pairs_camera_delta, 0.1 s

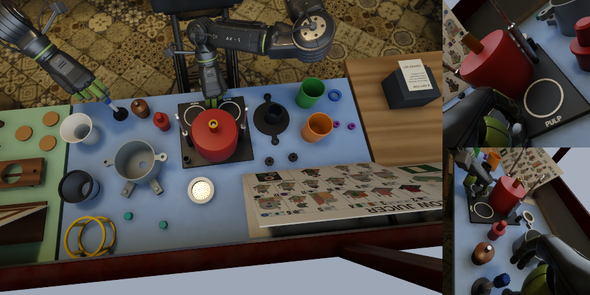R -358 -164 667, 2 30 95, 81 55 -19, 39, tips 15 20 124, 24 74 126, 6 73 126, -10 40 66, -21 39 60. L -38 -161 793, 3 31 95, -25 -92 30, 11, tips 16 -33 124, 25 -57 125, 8 -61 125, -10 -43 56, -22 -42 51. Base. Camera 1513, -2 -29 -96

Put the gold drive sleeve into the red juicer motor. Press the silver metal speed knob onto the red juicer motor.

R: position x=+0 y=+1 z=+0 rotation rx=+0.1 ry=+0.0 rz=+0.0 grip=+1 thumb thumb_x=+0 thumb_y=+0 thumb_z=+0 index index_x=+0 index_y=+1 index_z=+0 ring ring_x=+0 ring_y=+0 ring_z=+0 little little_x=+0 little_y=+0 little_z=+0 | L: position x=+0 y=+0 z=+0 grip=-11 thumb thumb_x=+4 thumb_y=-30 thumb_z=-13 index index_x=-4 index_y=+16 index_z=-7 middle middle_x=-2 middle_y=+15 middle_z=-7 ring ring_x=+0 ring_y=+0 ring_z=+0 little little_x=+0 little_y=+0 little_z=+0 | base forward=+0 left=+0 turn_left=+0.0
